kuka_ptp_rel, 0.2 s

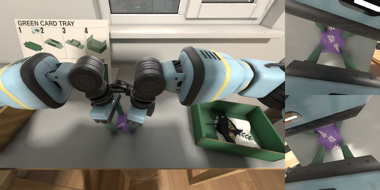R joints 129 17 -90 108 90 -77 12, 452 29 799, 5 22 -97, 98 -20 0, 49. L joints 123 36 -83 116 93 -85 -20, 453 92 795, -3 -18 -98, -99 16 0, 66. Torso joints 250. Base. Head 0 46. Camera 239 -1 1151, 70 0 -71, 0 -100 0

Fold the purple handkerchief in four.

R: PTP_REL {A1 -0.19, A2 -0.02, A3 -0.12, A4 -0.11, A5 -0.20, A6 0.12, A7 -0.09}
L: GRIP(66.8)
